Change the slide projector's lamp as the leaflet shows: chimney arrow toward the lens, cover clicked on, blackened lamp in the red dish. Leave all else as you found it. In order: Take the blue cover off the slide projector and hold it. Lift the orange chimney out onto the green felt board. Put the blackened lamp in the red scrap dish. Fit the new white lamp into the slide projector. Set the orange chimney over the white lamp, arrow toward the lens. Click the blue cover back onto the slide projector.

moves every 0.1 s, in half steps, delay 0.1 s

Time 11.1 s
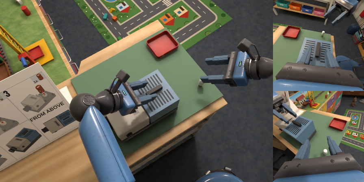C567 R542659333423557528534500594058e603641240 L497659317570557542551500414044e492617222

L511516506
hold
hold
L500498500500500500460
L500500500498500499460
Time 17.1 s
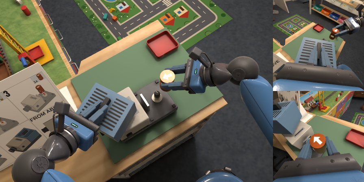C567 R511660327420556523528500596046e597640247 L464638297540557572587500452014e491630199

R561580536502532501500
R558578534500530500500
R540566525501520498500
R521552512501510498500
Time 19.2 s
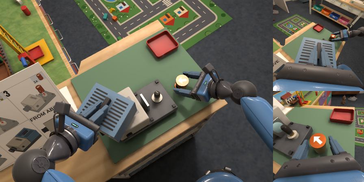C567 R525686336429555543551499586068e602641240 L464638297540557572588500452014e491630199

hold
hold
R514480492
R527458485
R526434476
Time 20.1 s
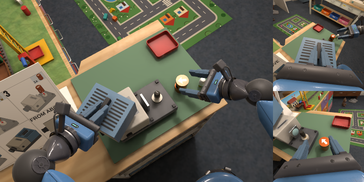C567 R526668327427555541549499587064e605641232 L464638297540557572587500452014e491630199

R421504455500492504500
R433512467499492504500
R453512476499494502500
R476506489
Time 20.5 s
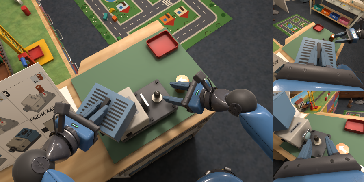C567 R510668318424553537544500590046e605641234 L464638297540557572588500452014e491630199

R493502495
hold
hold
R489512507
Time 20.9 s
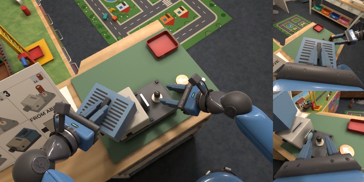C567 R509669317424553537544500590046e605641234 L464638297540557572587500452014e491630199

R477528511
R470536512
R470538512
R472532513
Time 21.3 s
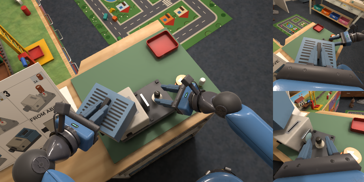C567 R504675320424553537544500590046e602641237 L464638297540557572588500452014e491630199

R479526509
R490514505
R497504501
hold
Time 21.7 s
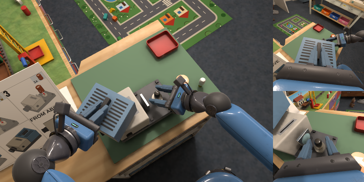C567 R500680322424553537544500590046e598640241 L464638297540557572588500452014e491630199

R501500498500500500471
hold
hold
R500498500
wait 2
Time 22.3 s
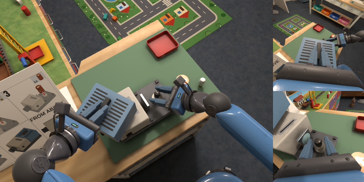C567 R500680322424553537544500590026e598640241 L464638297540557572588500452014e491630199

hold
hold
R500500500500500500495
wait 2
R501480498
R501462503
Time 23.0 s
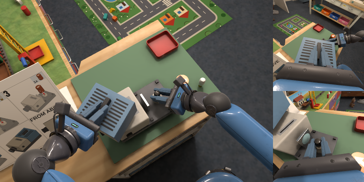C567 R500680322424553537544500590021e598640241 L464638297540557572588500452014e491630199

R504458525500504500500
R507464550500508500500
R511484574500512500500
R514502593500516500500
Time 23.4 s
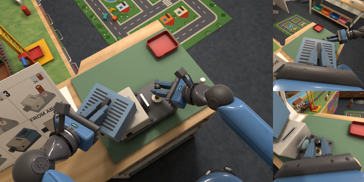C567 R501672327425553539546500589021e597640243 L464638297540557572588500452014e491630199

R516510600500516500500
R516510600502516501500
R517510598503516499500
R517508598501518498500
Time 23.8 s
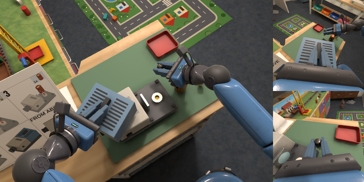C567 R504674348429553547556500583021e591638254 L464638297540557572588500452014e491630199

R517508598500518500500
R517510598500516500500
R517510596500516500500
R516510589500516500500
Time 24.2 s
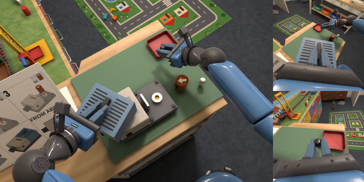C567 R508676370436553556566500575021e585632269 L464638297540557572588500452014e491630199

R512520560501510498500
R506526530501506498500
R502518511
R501504503
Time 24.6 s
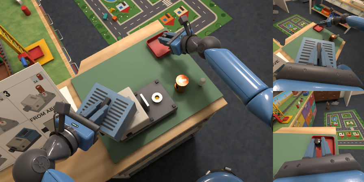C567 R510680384441553561572500570021e580625280 L464638297540557572588500452014e491630199

hold
hold
R498518499
R498536499
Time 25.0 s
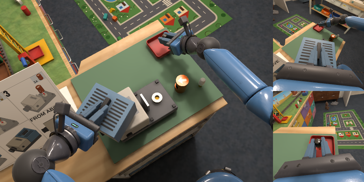C567 R510681384441553561572500570021e580625281 L464638297540557572587500452014e491630199

R500536500
R503528499
R503516499
R500506500500500500525
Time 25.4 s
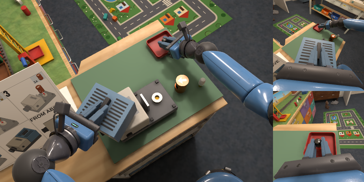C567 R510688384441553561572500570021e578621285 L464638297540557572588500452014e491630199

hold
hold
hold
R500500500
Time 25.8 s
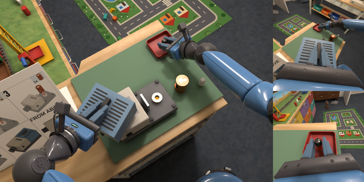C567 R510689384441553561572500570042e577621286 L464638297540557572588500452014e491630199

hold
hold
hold
hold
R511482489
